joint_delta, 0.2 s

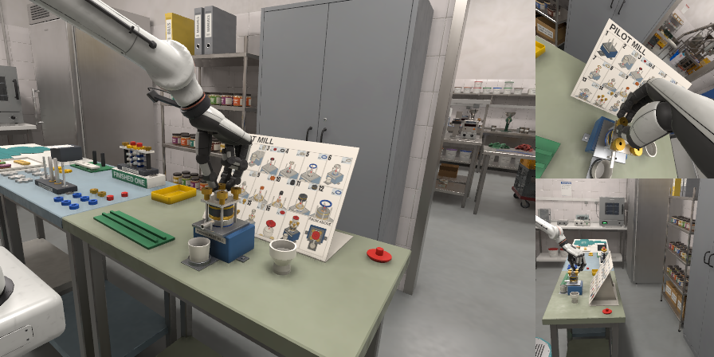R joints 19 -9 126 5 31 -26, 544 -119 167, 0 0 -100, 99 -17 0, 14, tips 20 50 175, 33 84 177, 8 85 177, -14 59 85, -30 57 77. Torso joints 514. Base. Camera 3 -631 371, 80 55 -25, 57 -82 5

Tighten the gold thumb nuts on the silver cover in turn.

R480495504401491654487t506536484i497484493m500481492r500501496l500501498 B500500500
